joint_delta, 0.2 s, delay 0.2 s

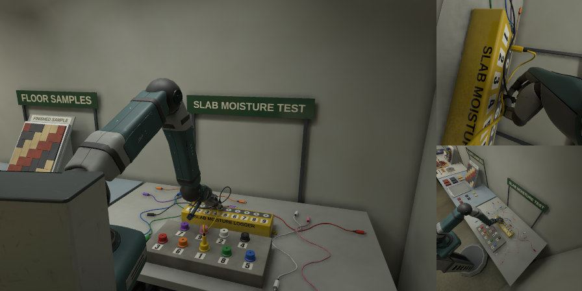R joints 19 53 110 -46 -63, 640 -229 71, 37 -70 -62, 90 43 4, 2, tips 17 34 107, 18 57 110, 6 45 63. Torso joints 729. Base. Camera -420 -315 597, 96 9 -25, 9 -100 0

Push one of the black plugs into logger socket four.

R502511498495499498t505527480i507473477m500500501
